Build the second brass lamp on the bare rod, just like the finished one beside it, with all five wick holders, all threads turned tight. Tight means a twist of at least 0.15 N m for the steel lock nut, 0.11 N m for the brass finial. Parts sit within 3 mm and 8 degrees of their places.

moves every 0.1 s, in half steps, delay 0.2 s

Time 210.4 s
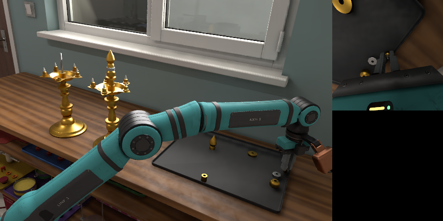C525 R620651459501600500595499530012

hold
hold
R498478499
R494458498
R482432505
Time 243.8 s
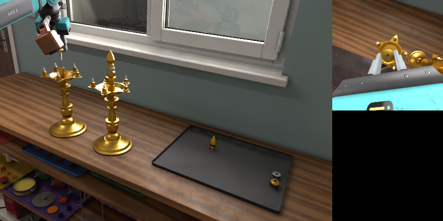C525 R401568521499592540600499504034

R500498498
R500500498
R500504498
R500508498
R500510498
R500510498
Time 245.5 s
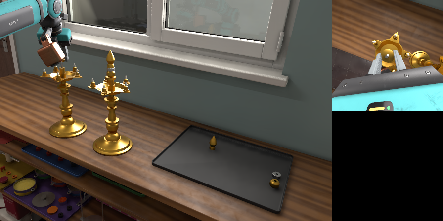C525 R401582522499591540600499504033

hold
hold
R500498498
hold
hold
R500498498500500500517
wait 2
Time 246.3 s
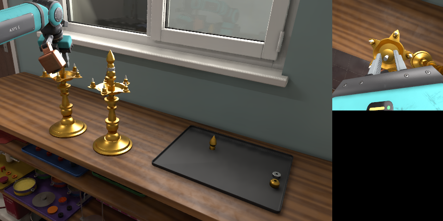C525 R401584521499592540600499504046

hold
R501490496
R507478491
R514468475
R522466452
R534470425
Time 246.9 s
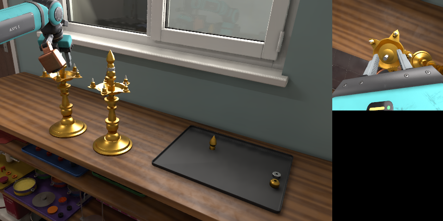C525 R401582521499592540600499504051

R551474406502498500500
R567478397
R586484396500496500500
R599486398500496500500
R608490403498494500500
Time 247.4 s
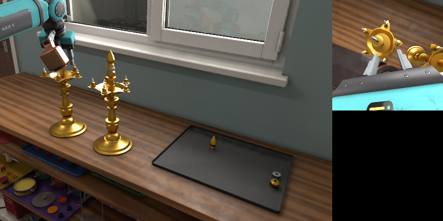C525 R410577505498591541600500505051

R613492406498494500500
R616496410498494498500
R620500414500494498500
R623504419500494498500
R626510423500494498500
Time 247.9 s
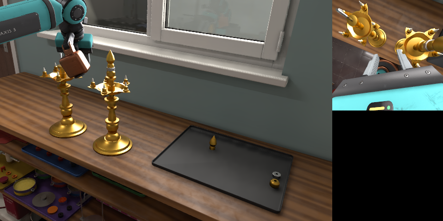C525 R432575486496591541600500510051

R630518430498492498500
R631524435498492498500
R634528441498492498500
R635532447498492500496
R636536453500492500500
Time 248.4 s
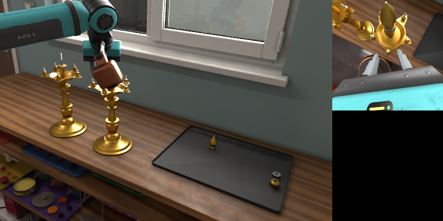C525 R460579471494591541599500516051

R634542456500492500500
R633544458500492498500
R633546462498492498500
R634548463498492498500
R634550465498492500500
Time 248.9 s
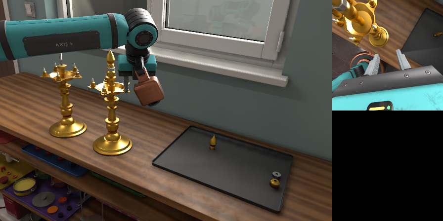C525 R485586463491591541598500522047

R633552467500492500500
R629552468500492500500
R628554470500492498500
R628556469500492498500
R628558471500492498500
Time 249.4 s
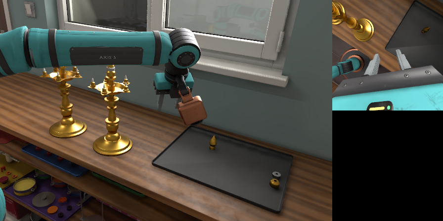C525 R512596456488591539596500528047

R629558473500494500500
R627558474500494500500
R628558473500494500500
R626558472500492498500
R626558474500492498500
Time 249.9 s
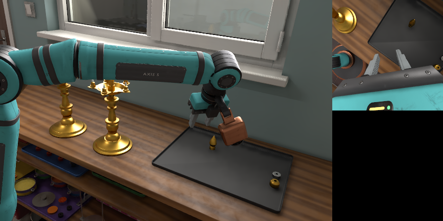C525 R542610450486591539594500533047

R627558473500492498500
R628558473500492498500
R626558474500492500500
R626558476500492500500
R625560473500492500500
